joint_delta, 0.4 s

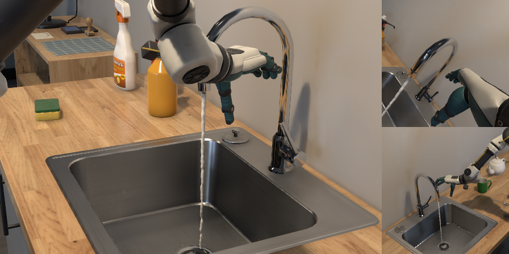R joints -22 144 113 -160 36 -47, 553 -405 389, 51 -16 -85, 81 -25 53, 96, tips 15 -12 123, 21 106 124, 4 106 125, -13 107 122, -28 104 102. Torso joints 347. Camera -423 -655 706, 88 32 -36, 34 -94 1

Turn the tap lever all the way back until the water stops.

R506496502501501496500t500500500i500500500r500500500 T490
